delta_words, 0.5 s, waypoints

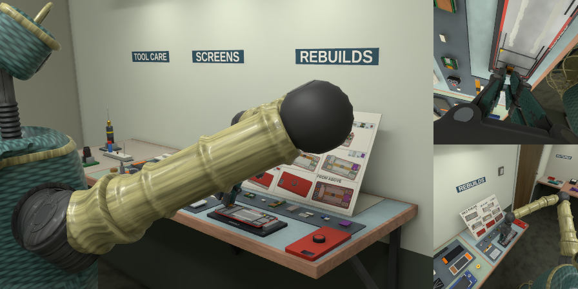R 6 441 1255, -28 91 30, -73 0 -68, 11. Camera 494, -1 23 97, 100 4 0

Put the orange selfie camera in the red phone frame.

R down 7 close 2
